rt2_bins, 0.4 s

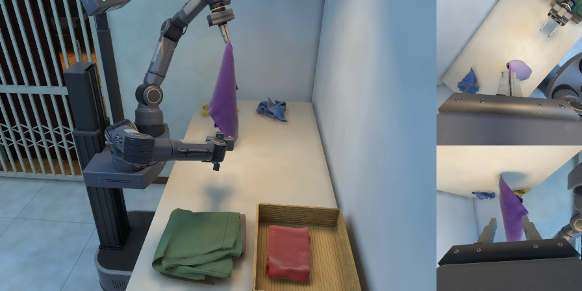R 449 -75 188, 0 95 -31, -100 0 0, 52. L 444 231 527, 32 -26 -91, -82 -56 -13, 3. Base. Camera 582 -1415 973, -10 85 -52, 99 10 -1

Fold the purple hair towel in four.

0 128 128 128 128 128 128 135 122 120 144 126 121 111 250 128 128 128
